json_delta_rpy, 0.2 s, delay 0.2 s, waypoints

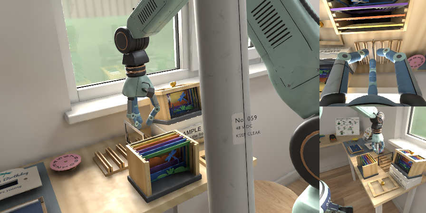R 428 241 153, 0 -3 -100, 26 96 -3, 23, tips 0 -19 146, 17 10 147, -17 9 147. Base. Camera -314 333 461, 92 -19 -33, -22 -97 -6

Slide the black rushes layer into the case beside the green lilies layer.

{"arm": {"position": {"x": 58.2, "y": 22.4, "z": 0.5}, "rotation": {"roll": 0.1, "pitch": -0.2, "yaw": 27.1}, "thumb": {"thumb_x": 0.0, "thumb_y": -0.1, "thumb_z": 0.0}, "index": {"index_x": 0.2, "index_y": -0.1, "index_z": 0.1}, "middle": {"middle_x": 0.1, "middle_y": -0.2, "middle_z": 0.0}}, "base": {"forward": 0.6, "left": -0.7, "turn_left": 0.0}}
